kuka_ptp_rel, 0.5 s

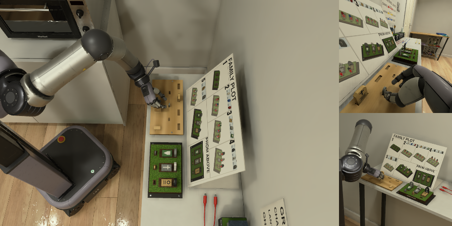R joints 120 19 5 101 91 67 36, 457 -377 40, 45 -52 -73, -76 -66 1, 12, tips 12 23 104, 12 57 105, 6 37 62, -8 34 55. Torso joints 762. Base. Camera 65 -764 1065, 32 30 -90, 68 -74 0

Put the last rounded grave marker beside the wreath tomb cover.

PTP_REL {A1 -2.38, A2 -0.15, A3 -0.25, A4 -2.57, A5 -0.79, A6 -0.52, A7 0.58}
GRIP(11.8)
